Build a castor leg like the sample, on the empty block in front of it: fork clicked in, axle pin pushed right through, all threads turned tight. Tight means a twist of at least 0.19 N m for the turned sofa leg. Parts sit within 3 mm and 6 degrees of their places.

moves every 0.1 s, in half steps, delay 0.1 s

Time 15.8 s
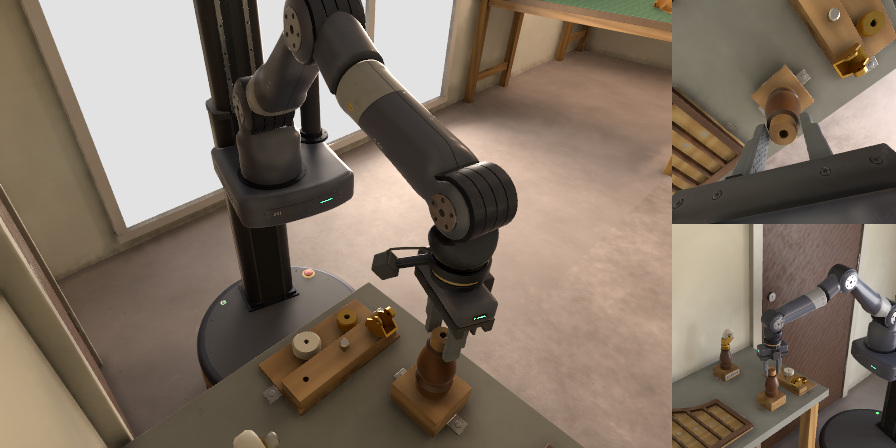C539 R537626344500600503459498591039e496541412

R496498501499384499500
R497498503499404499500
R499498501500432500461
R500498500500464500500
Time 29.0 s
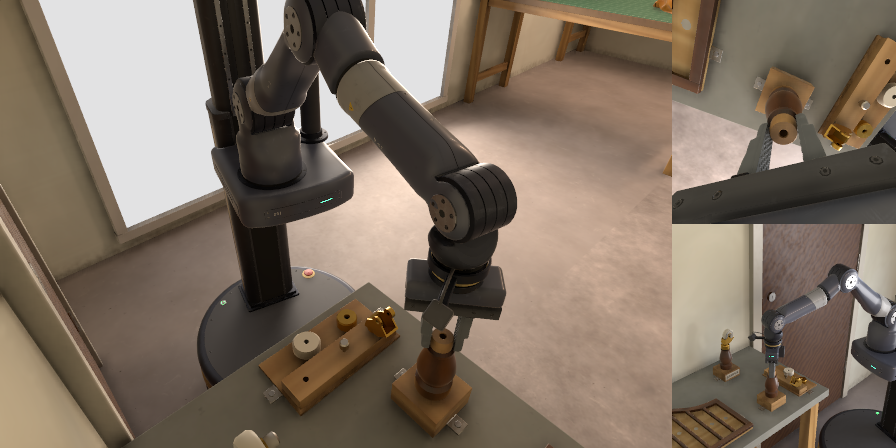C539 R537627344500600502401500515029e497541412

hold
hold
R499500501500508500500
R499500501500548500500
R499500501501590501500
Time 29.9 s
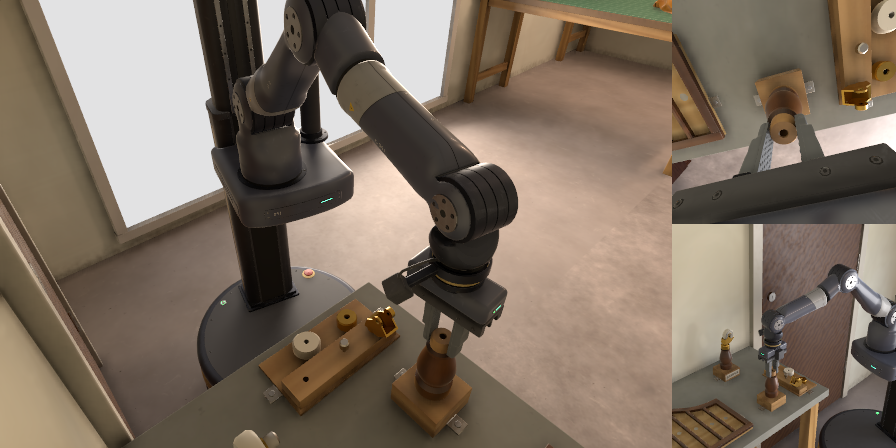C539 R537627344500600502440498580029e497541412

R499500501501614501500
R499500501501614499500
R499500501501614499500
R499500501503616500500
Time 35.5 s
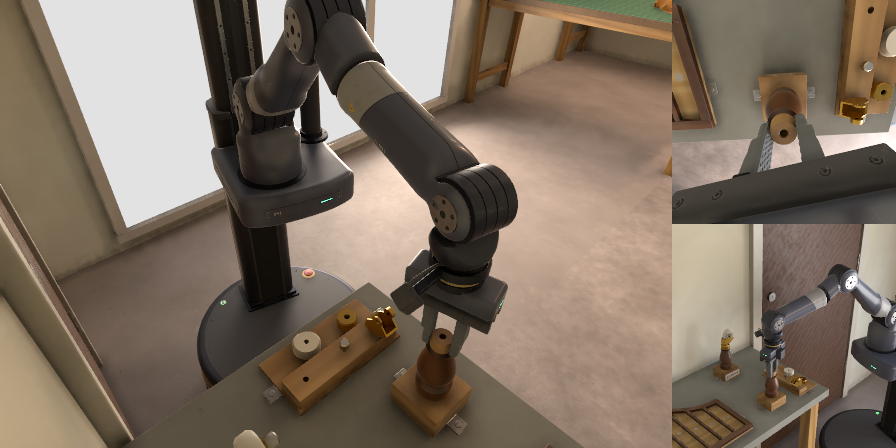C539 R537627344500600502425498566029e497541412

R499500501503616500500
R499500501501616499500
R499500501501614499500
R499500501501614499500
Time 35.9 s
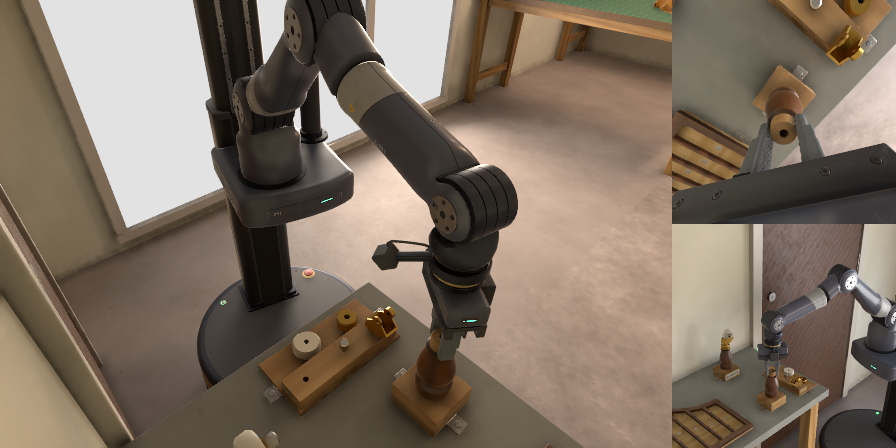C539 R537627344500600502502498600029e497541412

R499500501503616500500
R499500501503616500500
R500500503501614499500
R500500503499616499500
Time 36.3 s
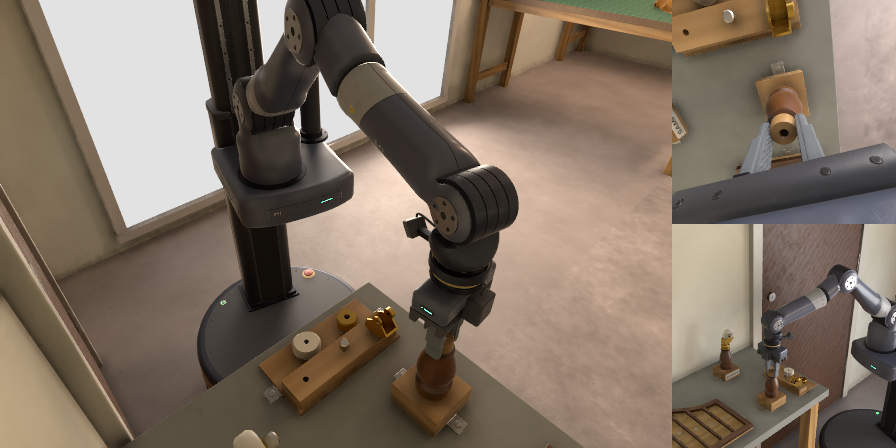C539 R537627343500600502577499564029e497542412

R499500501500616500500
R499500501501616499500
R499500501501614499500
R499500501500614500500
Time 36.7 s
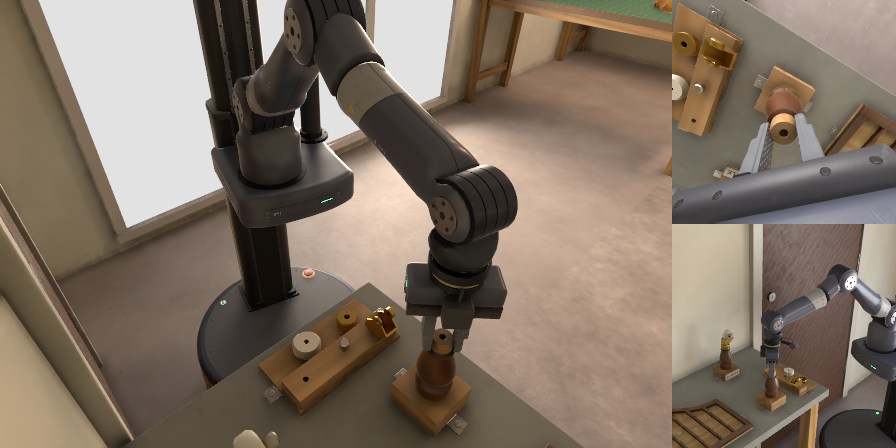C539 R537627343500600502599501483029e497541412

R499500501500616500500
R499500501500616500500
R499500501500614500500
R499500501500614500500
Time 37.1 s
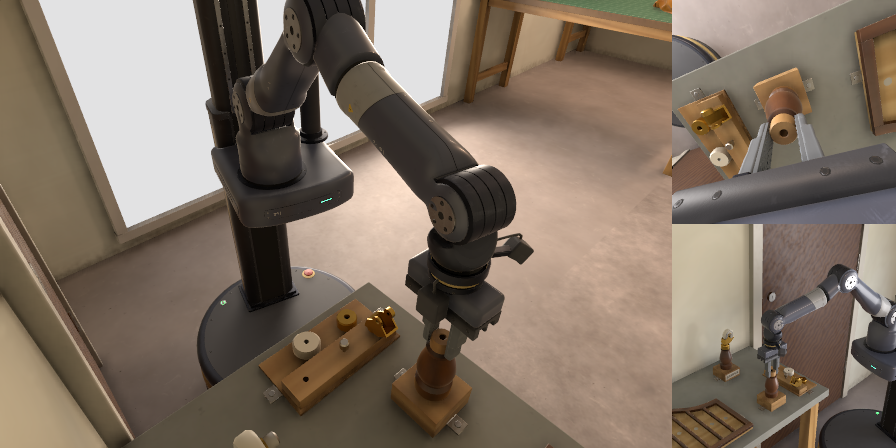C539 R537627343500600502551502414029e497541412

R499500501500616500500
R499500501500616500500
R499500501500614500500
R499500501501606501500
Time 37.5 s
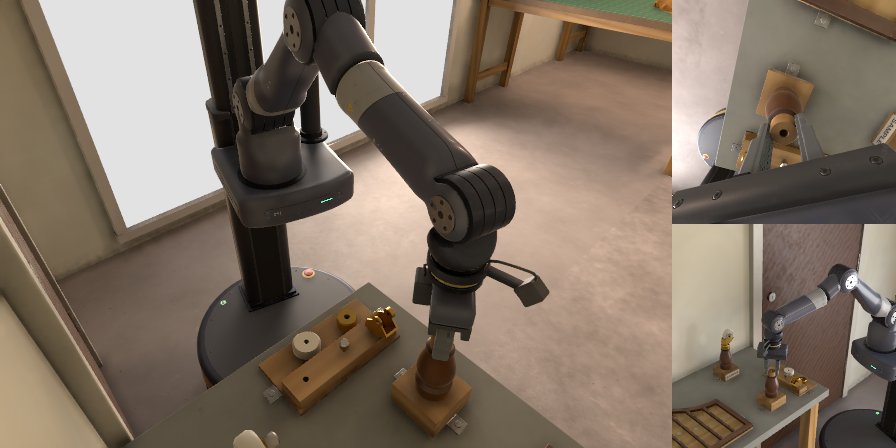C539 R537627344500600502468502405029e497541412

R499500501501566501500
R499500501500524500500
hold
hold
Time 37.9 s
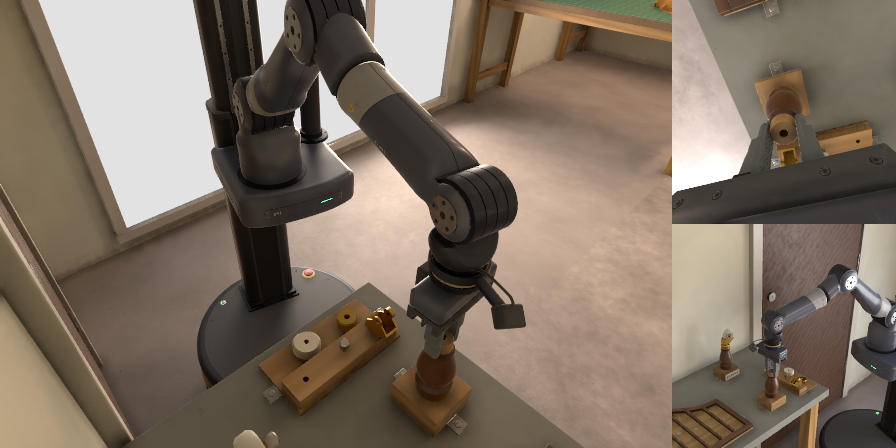C539 R537627344499600502426501433029e497541412

R499500501500500500511
hold
hold
hold
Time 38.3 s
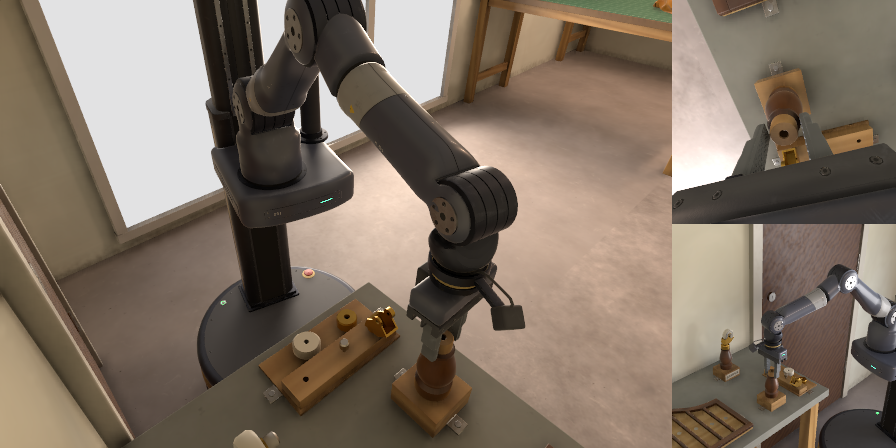C539 R537627344499600502426501433040e497541412

R499498501499492499500
R499498501499452499500
R499498501500408500500
R497498500500390500500
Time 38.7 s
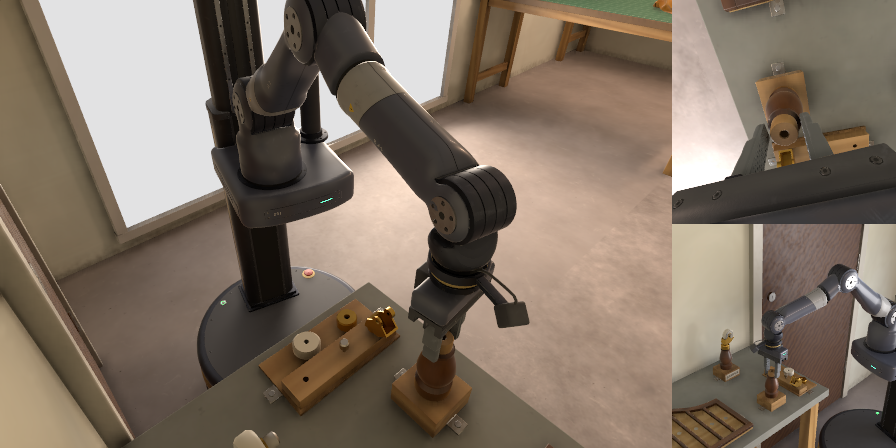C539 R537627344500600502437501423040e497541412

R497498500500386500500
R499498501500384500500
R500498500499384499500
R500498500499386499500
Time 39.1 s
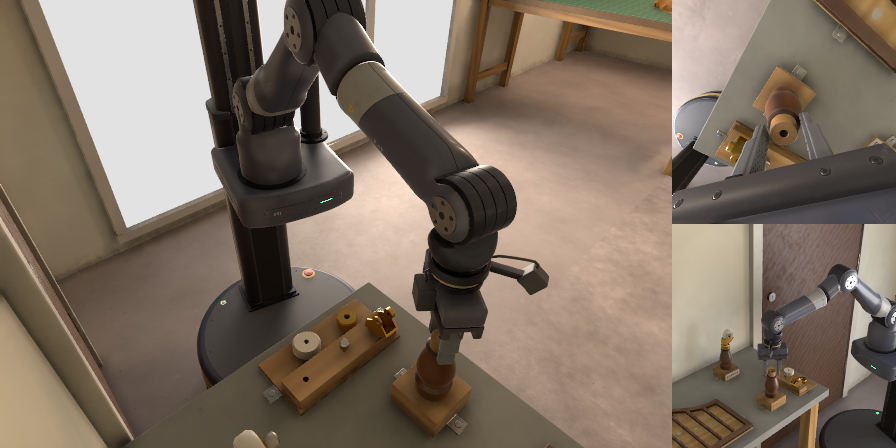C539 R537627344500600502516502401040e497541412

R499498501500384500500
R499500501500384500500
R499500501500384500500
R499498501500386500500
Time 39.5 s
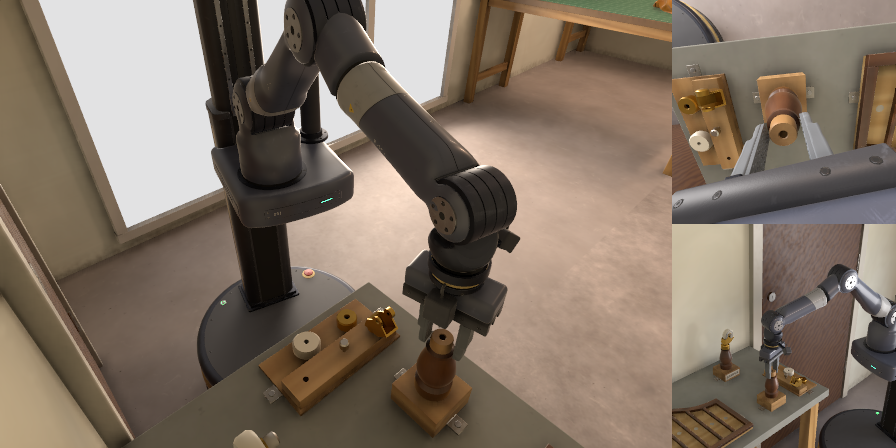C539 R537627343500600502585501448040e497541412

R499498501500386500500
R499498501500386500500
R499498501499386499500
R499498501499384499500
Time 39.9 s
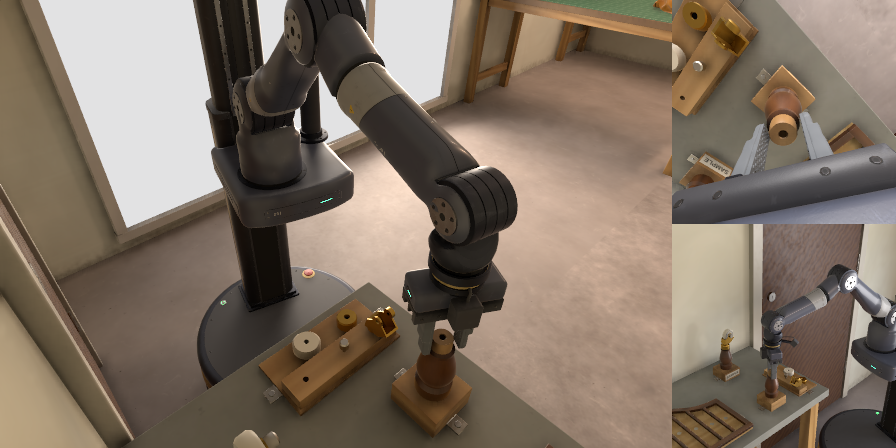C539 R537627344500600502595499530040e497542412

R497498503500384500500
R497498503500386500500
R499498501500384500500
R499498501500384500500
